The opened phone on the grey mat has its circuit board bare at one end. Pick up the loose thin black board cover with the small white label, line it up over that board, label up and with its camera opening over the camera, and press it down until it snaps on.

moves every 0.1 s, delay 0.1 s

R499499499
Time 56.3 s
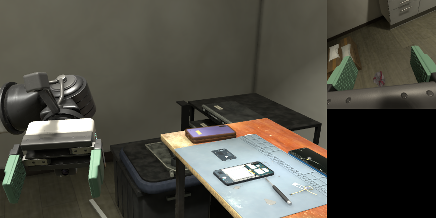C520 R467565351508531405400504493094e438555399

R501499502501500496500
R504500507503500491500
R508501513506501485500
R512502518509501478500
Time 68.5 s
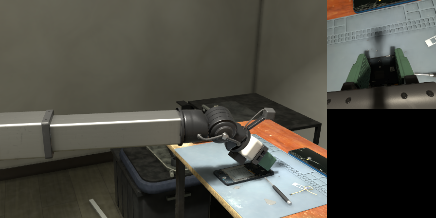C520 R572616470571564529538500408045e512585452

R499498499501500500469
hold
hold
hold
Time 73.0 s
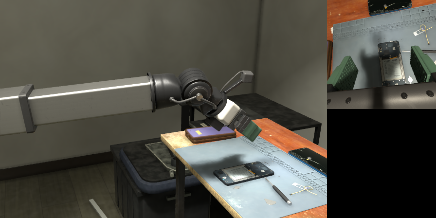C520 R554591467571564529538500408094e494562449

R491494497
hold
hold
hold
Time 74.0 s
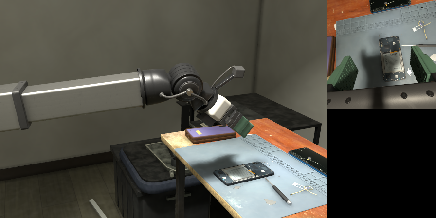C520 R550589466571564529538500408094e490560448

done
